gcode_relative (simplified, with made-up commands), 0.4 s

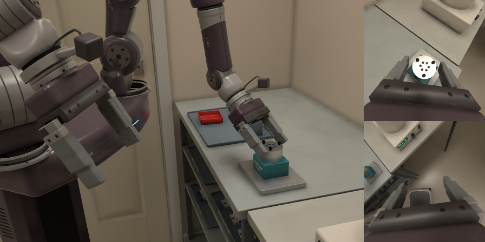R 322 -244 280, 47 11 -87, 8 -99 -8, 94. L 447 223 90, 67 -30 -68, -40 -92 0, 76. Base. Camera 601 -594 503, -41 83 -38, 91 41 -7

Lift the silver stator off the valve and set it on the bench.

T2 G91 G1 X-0.2 Y-0.8 Z0.0 A-0.1 B0.0 C0.5 S47.7
